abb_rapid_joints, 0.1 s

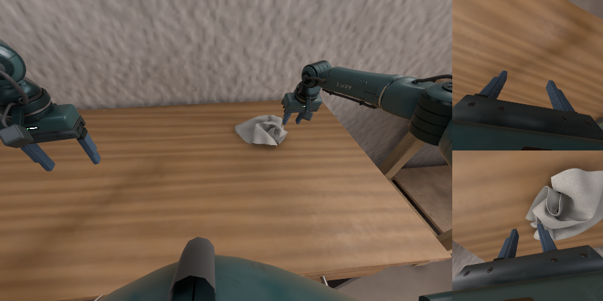R joints 87 33 -102 50 -88 62 -160, 669 -318 864, 29 0 -96, 3 100 1, 40. L joints 82 60 -70 108 -90 104 -126, 431 283 983, 0 0 -100, -9 100 0, 81. Torso joints 365. Base. Head -7 45. Camera 110 -10 1296, 70 -8 -70, -12 -99 0
T_ROB_R: MoveAbsJ [87.4,33.1,-102.4,50.0,-88.1,61.7,-160.2], vmax, fine, tool0;
T_ROB_R: g_MoveTo 39.7;
T_ROB_L: MoveAbsJ [81.8,59.6,-70.2,108.4,-89.8,103.6,-126.5], vmax, fine, tool0;
T_ROB_L: g_MoveTo 81.5;
Set_torso [364.9];
Set_base [0.0,0.0,0.0];
Set_head [-6.8,44.8];

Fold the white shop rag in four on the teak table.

T_ROB_R: MoveAbsJ [89.1,34.1,-103.1,54.2,-88.7,64.0,-153.5], vmax, fine, tool0;
Set_base [0.0,0.1,0.0];
